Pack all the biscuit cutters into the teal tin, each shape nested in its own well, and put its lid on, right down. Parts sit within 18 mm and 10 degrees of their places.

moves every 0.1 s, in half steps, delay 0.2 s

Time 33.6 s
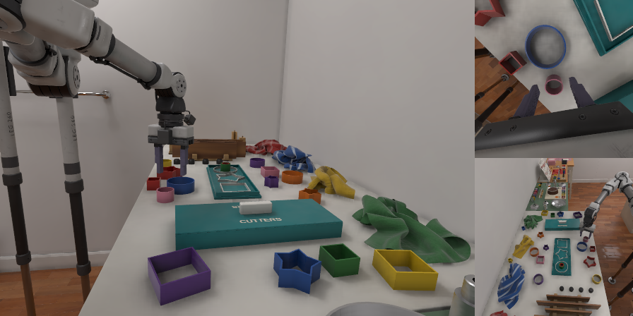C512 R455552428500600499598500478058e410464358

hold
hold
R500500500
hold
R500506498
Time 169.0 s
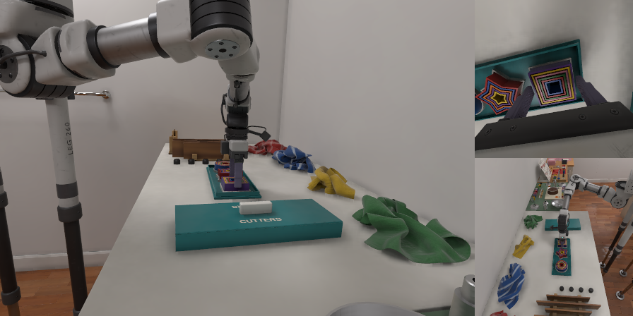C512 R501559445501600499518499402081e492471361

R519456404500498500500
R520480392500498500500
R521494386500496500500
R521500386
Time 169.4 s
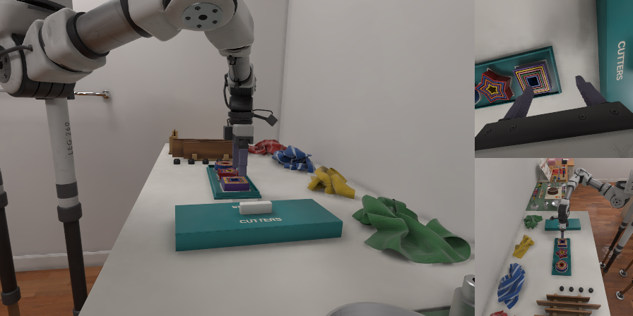C512 R504548430501600499519499402081e486463348

R521502386500498502500
R523502386500498502500
R523502386
R520502398498498500500
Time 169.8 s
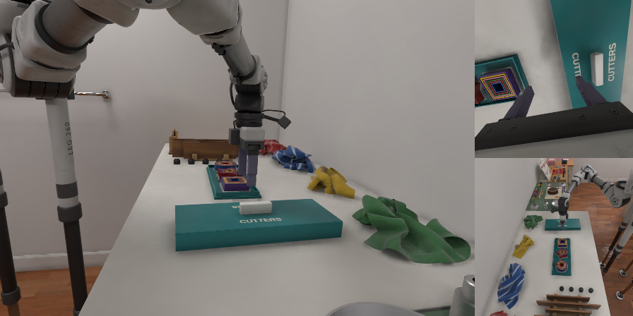C512 R508548407501600500521500402081e475462330

R514506421
R508506449500498500500
R504504478
hold
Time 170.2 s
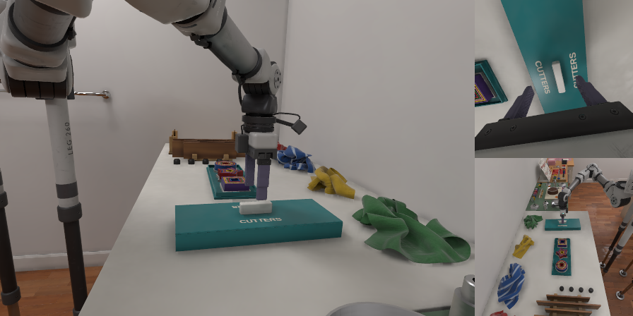C512 R511548388500600500522499403081e463463318

hold
R500500500
R500502500498500500460
R500512500498500498460e504510500
R500524500498500498460
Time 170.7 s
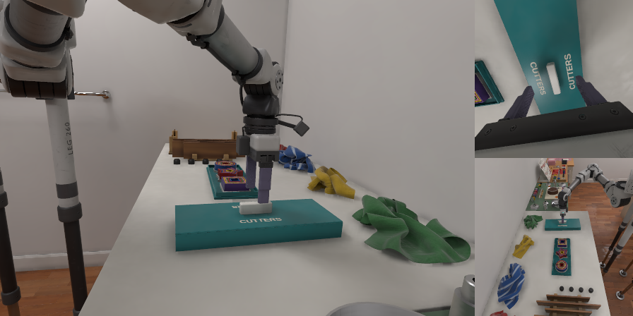C512 R512549387500600500523500403081e462463316

R500536500500500500462
R502542500
R500538500
R500526502
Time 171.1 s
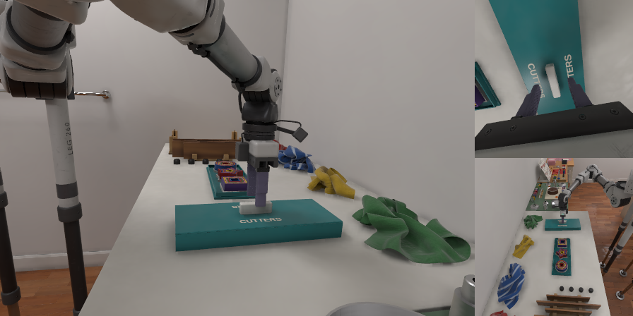C512 R512553386501600499523499403046e463466316

R500512500
R500504500
hold
hold
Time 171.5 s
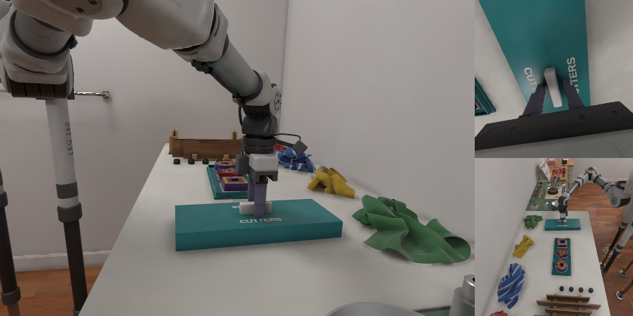C512 R512559387500600499523499403036e464469317

hold
hold
R500500500500500500472
hold
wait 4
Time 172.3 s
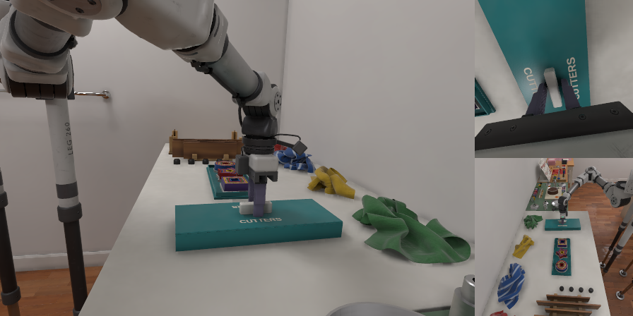C512 R512559387500600499523499403022e464469317

R500490500
R500470500
R499448508500494500500
R495430518500482500500
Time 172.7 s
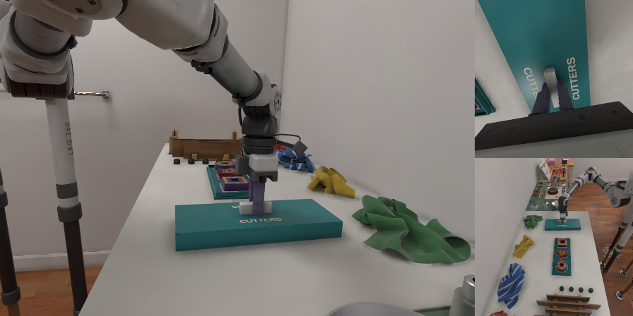C512 R512559387500600499523499403015e464469317

R493428537500472500500
R490440553500466500500
R487458569500462500500
R486474577500460500500
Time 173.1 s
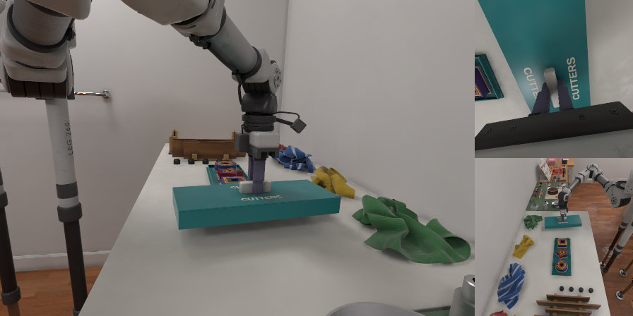C512 R511548389501600499530499405015e463463318

R484486579500462500500
R484494579500462500500
R484498581500462500500
R484500581500462500500
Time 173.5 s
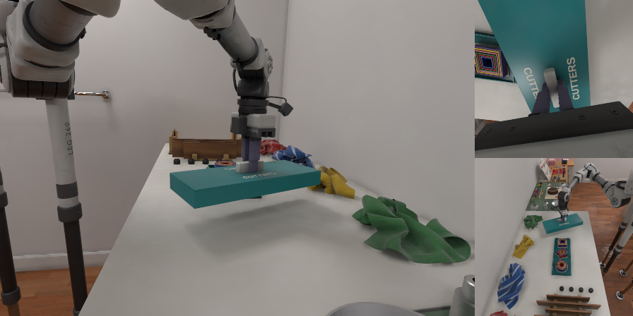C512 R509540403501600499554499416015e471461326

R484500581502462500500
R484500581502462500500
R484500581500464500500
R484498581500464500500
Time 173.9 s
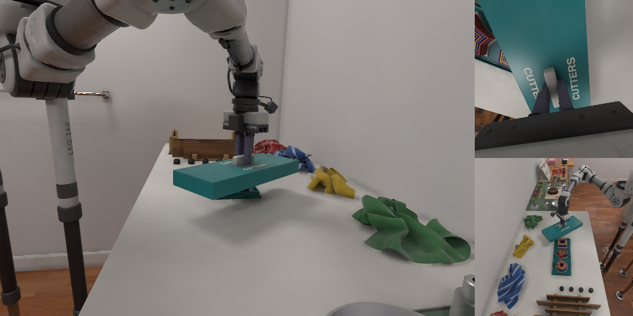C512 R505540421501600499577499436015e480462337

R486498581500462500500
R486498579502462500500
R486500579500462500500
R484500581500462500500
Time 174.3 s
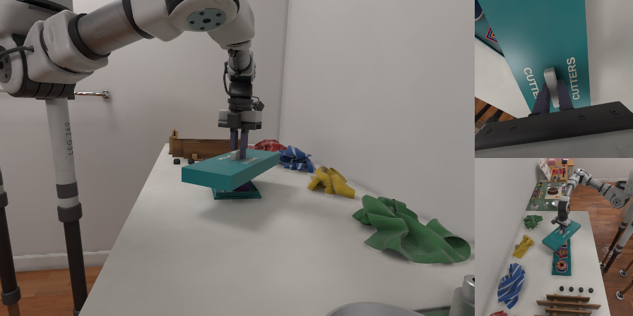C512 R502540438501600499591499458015e487464351

R484500581500462500500
R486502581502462500500
R486510579502462500500
R486518577500462500500
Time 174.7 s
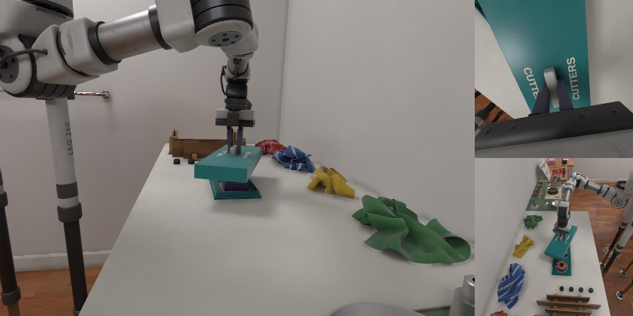C512 R499540454501600499599499484015e492466366

R489526563500466498500
R493530543502474498500
R498526520502484500500
R498514506
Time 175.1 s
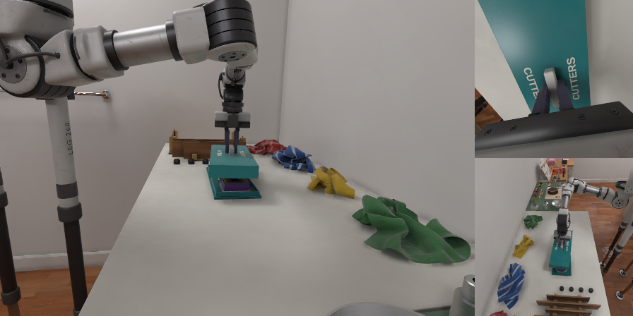C512 R497543470501600499599499511015e495470381

hold
hold
hold
R510508495501500508500
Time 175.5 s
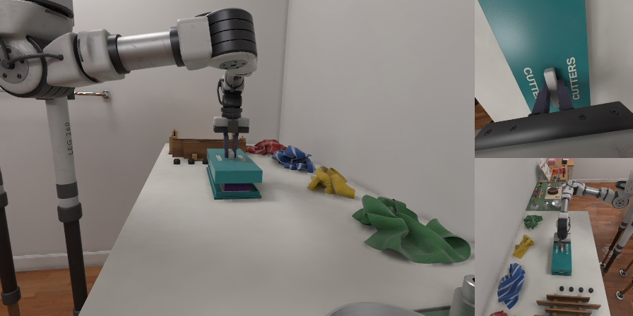C512 R496547472501600500598499518015e495473383

R517518491503500514500
R515526493503500514500
R506526498
R496520502500500500500
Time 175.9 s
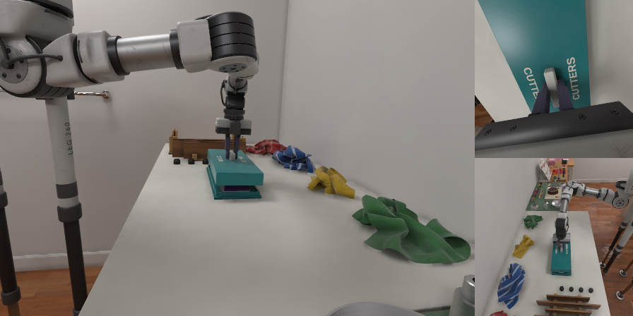C512 R498549471496600501598503518015e496475382

R492510505
R490502505
R490500507
R492504505498500496500
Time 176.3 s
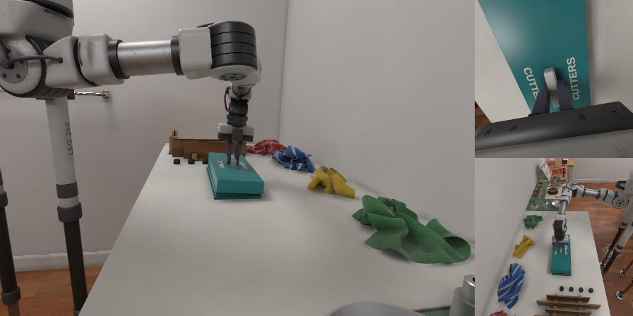C512 R498553471494600501598505518015e496478382

R494508502497500492500
R496512500499500490500
R496514500499500490500
R496518500500500494500
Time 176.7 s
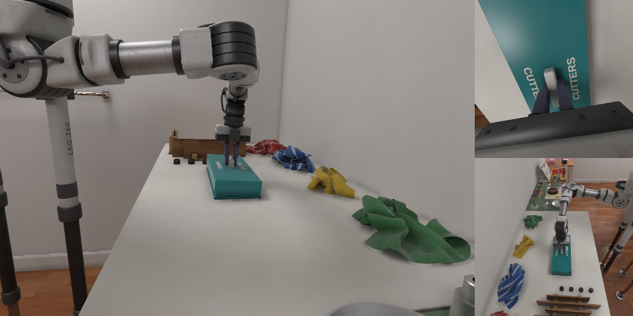C512 R496554472497600500598503518015e496478384

R498520500
R500522500
R500524500
R500522500
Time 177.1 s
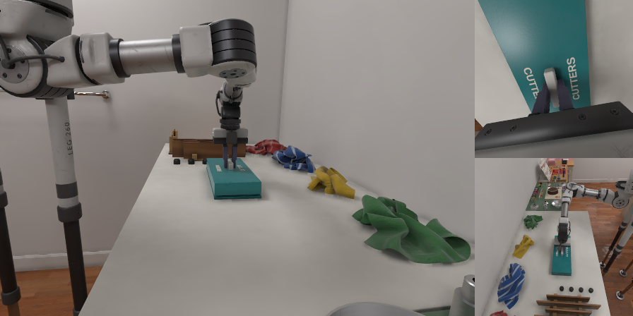C512 R496556472503600499598498518015e496477385

R498520500
R498512500
R500502500
R500500500
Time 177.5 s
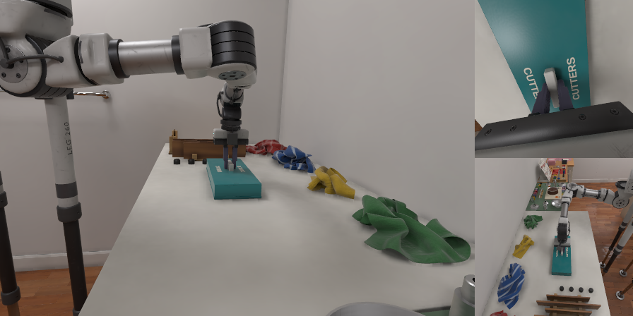C512 R496557472502600500598498518015e496478385

hold
hold
R498500500500500498535
hold
hold
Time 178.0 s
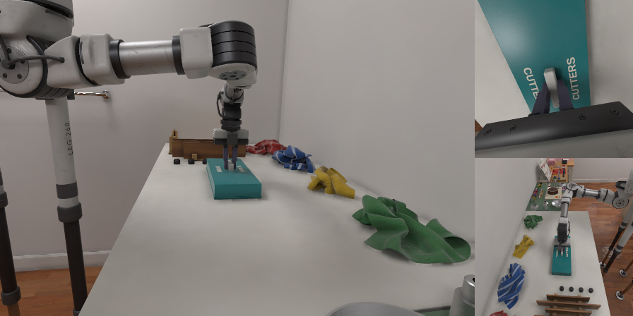C512 R496557472502600500598498518015e496478384

hold
hold
hold
hold
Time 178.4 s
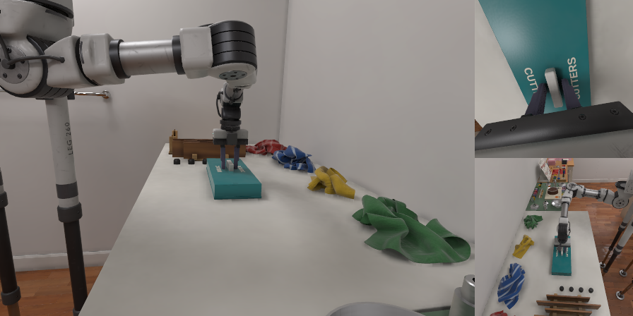C512 R496557472502600500598498518038e496478385

hold
R502492500
R502474500
R498448500
R490420501
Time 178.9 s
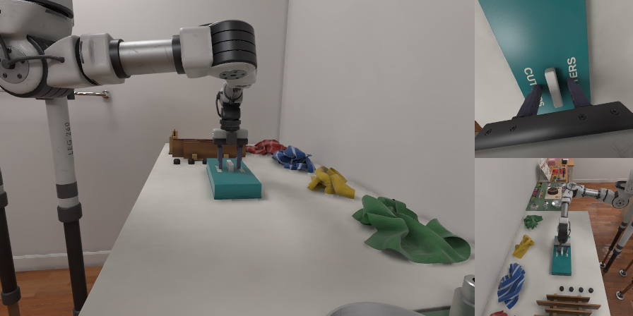C512 R496557472502600500598498518050e496477384

R478404506
R463400509
R453412512
R453430510
